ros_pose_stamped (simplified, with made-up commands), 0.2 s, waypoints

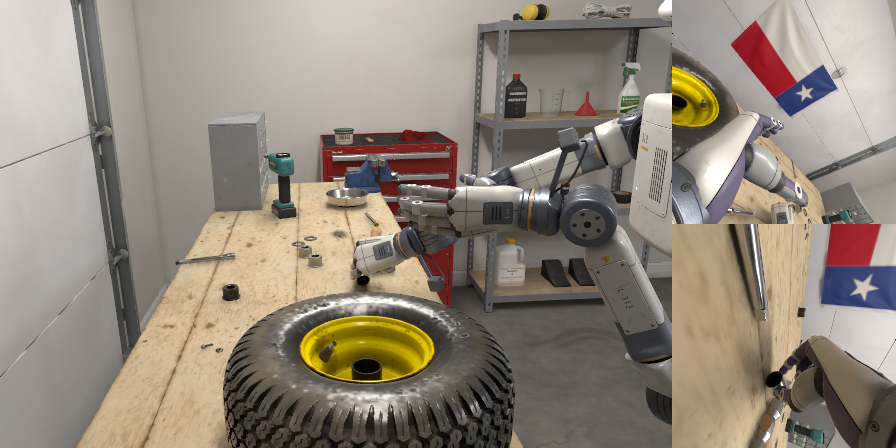R 679 -81 30, 34 -70 -63, 90 43 1, 7, tips 5 32 122, 15 63 126, 6 44 65, -10 42 58, -22 41 52. L 533 242 313, 59 -81 5, -81 -59 7, 96, tips 15 12 123, 21 -106 124, 4 -106 125, -13 -107 122, -28 -104 102. Base. Camera 564 1111 511, 14 -95 -29, -99 -14 -2
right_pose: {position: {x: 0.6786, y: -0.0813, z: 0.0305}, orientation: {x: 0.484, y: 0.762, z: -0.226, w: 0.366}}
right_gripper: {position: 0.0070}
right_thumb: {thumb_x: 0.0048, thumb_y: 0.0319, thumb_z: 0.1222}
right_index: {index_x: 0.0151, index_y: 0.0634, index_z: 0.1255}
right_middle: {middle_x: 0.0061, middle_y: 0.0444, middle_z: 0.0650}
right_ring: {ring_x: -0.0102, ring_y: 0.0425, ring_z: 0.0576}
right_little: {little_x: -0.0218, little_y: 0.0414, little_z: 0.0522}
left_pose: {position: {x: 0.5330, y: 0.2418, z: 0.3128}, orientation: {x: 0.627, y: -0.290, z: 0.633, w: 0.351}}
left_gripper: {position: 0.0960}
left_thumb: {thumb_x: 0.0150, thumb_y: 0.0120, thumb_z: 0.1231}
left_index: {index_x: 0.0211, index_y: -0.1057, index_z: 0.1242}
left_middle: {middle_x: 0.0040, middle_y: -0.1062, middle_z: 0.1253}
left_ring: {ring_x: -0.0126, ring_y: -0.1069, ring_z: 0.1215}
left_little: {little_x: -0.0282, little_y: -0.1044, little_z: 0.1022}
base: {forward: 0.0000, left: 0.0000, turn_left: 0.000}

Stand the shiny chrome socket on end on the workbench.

right_pose: {position: {x: 0.6775, y: -0.0823, z: 0.0193}, orientation: {x: 0.484, y: 0.767, z: -0.227, w: 0.356}}
right_gripper: {position: 0.0002}
right_thumb: {thumb_x: 0.0099, thumb_y: 0.0339, thumb_z: 0.1222}
right_index: {index_x: 0.0151, index_y: 0.0594, index_z: 0.1245}
right_middle: {middle_x: 0.0065, middle_y: 0.0445, middle_z: 0.0661}
right_ring: {ring_x: -0.0102, ring_y: 0.0417, ring_z: 0.0584}
right_little: {little_x: -0.0210, little_y: 0.0407, little_z: 0.0530}
left_pose: {position: {x: 0.5356, y: 0.2415, z: 0.3118}, orientation: {x: 0.627, y: -0.289, z: 0.632, w: 0.351}}
